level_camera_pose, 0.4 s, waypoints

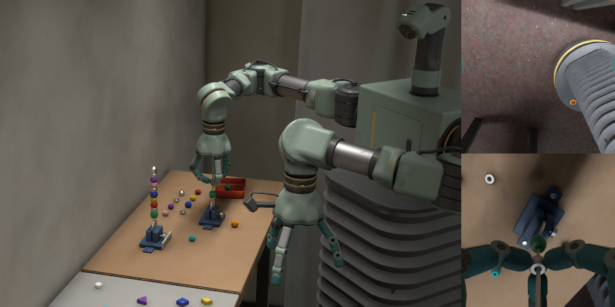R -31 730 1797, 0 100 0, 97 0 -24, 14, tips 0 -15 132, 14 7 132, -13 7 133. L 139 642 1202, 0 100 0, -51 0 86, 142, tips 0 82 147, 71 -41 147, -71 -41 147. Base. Camera 844, 1 34 94, 100 -2 0
R492682699500600500597500476014t500500500i500500500m500500500 L535660550500600500449500586142t500500500i500500500m500500500 B500500500

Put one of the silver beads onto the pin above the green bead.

R492673699500600500597500476027t500494500i506503500m493503500
